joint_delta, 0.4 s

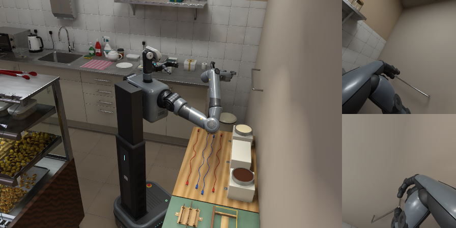R joints 15 69 28 132 -137 77 -48, 541 -293 583, 89 44 -10, 43 -89 -13, 12, tips 17 26 107, 26 66 109, 6 44 75, -13 40 67. L joints 7 23 28 126 84 -61 29, 548 270 443, 30 -93 -22, -89 -19 -42, 96, tips 17 13 122, 29 -106 123, 6 -107 125, -18 -107 121. Torso joints 726. Base. Camera -1000 -1312 1254, 61 62 -49, 73 -68 3

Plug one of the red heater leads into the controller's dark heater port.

R548505401488513485513501t500500500i500500500m500500500r500500500 B500500500
